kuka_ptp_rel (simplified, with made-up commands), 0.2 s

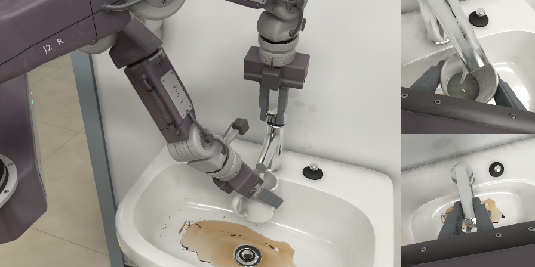R joints -13 64 46 7 59 -35, 606 -30 1008, 15 15 -98, 70 -71 0, 22. L joints -39 81 70 -98 30 136, 581 -67 842, 68 8 -73, 11 -99 -1, 79. Torso joints 759. Camera 197 -613 1422, 33 77 -55, 92 -39 0

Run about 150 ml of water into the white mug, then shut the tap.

R: GRIP(0.1)
L: GRIP(68.9)
